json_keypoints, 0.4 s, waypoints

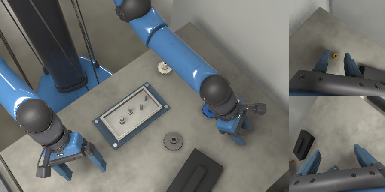R 548 -27 124, 50 21 -84, -23 -91 -36, 94. L 622 430 75, 44 37 -82, 64 -77 0, 43. Base. Camera 762 52 981, -37 16 -91, 40 92 0
{"right": {"points": [487.8, -51.8, 224.4, 560.9, 24.6, 144.0, 535.0, -78.7, 103.2]}, "left": {"points": [568.9, 386.1, 173.4, 642.3, 406.1, 75.5, 602.0, 454.4, 75.3]}, "base": [0.0, 0.0, 0.000]}

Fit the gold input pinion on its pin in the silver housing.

{"right": {"points": [488.0, -51.7, 224.3, 561.1, 24.7, 143.8, 535.2, -78.5, 103.0]}, "left": {"points": [575.2, 392.5, 135.8, 648.8, 413.3, 38.1, 608.5, 461.6, 38.3]}, "base": [0.0, 0.1, 0.000]}
